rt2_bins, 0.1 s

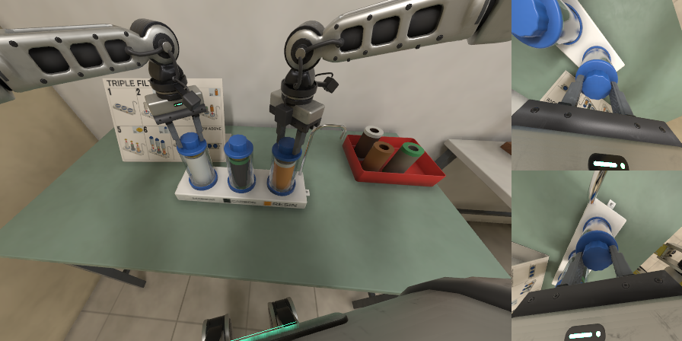R 439 -172 210, 1 0 -100, -89 -45 -1, 47. L 512 78 211, 0 0 -100, -32 95 0, 46. Base. Head -12 48. Camera 117 -17 491, 66 -14 -74, -21 -98 0

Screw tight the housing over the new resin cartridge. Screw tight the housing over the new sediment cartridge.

0 128 128 128 128 128 106 170 128 128 128 128 128 107 170 128 128 128 128 128
